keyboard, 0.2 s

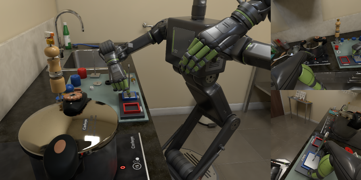R -35 425 859, 36 93 5, 13 1 -99, 43, tips 15 7 124, 15 86 126, 6 44 74, -10 40 63, -21 40 59. L 181 186 560, -17 93 34, 90 0 44, 96, tips 15 12 123, 21 -106 124, 4 -106 125, -13 -107 122, -28 -104 102. Base. Camera 487, 0 44 90, 100 0 0

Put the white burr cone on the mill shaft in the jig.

R> a14 r13 w5 e1 x1 ring 0 0 1
